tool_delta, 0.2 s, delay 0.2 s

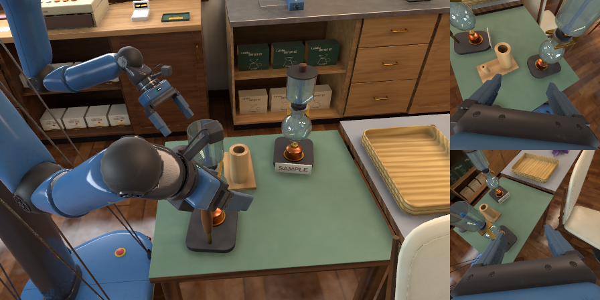R -17 449 438, 51 71 49, 69 0 -73, 80. L -166 585 851, 56 74 -38, -56 0 -83, 94. Base. Camera 1583, -3 63 77, 100 4 0

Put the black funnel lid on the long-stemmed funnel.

L404464507517497481500 B500500500
